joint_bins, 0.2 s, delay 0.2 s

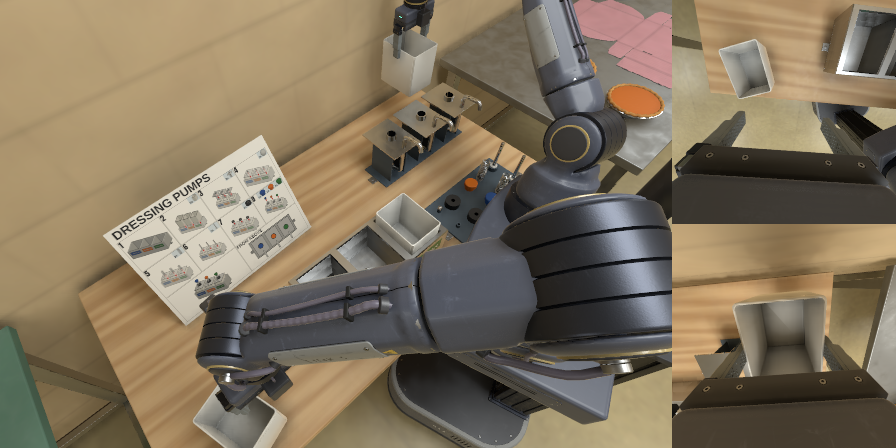R joints 26 44 -5 50 -14 76 -6, 546 -517 262, 0 0 -100, -35 -94 0, 100. L joints 14 9 -19 101 -16 61 -46, 358 447 303, 0 0 -100, -34 -94 0, 110. Torso joints 587. Base. Camera 194 491 906, 31 -46 -83, -87 -49 -5

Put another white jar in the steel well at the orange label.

115 108 135 156 120 126 148 209 128 128 128 128 128 128 128 254 128 128 128 128
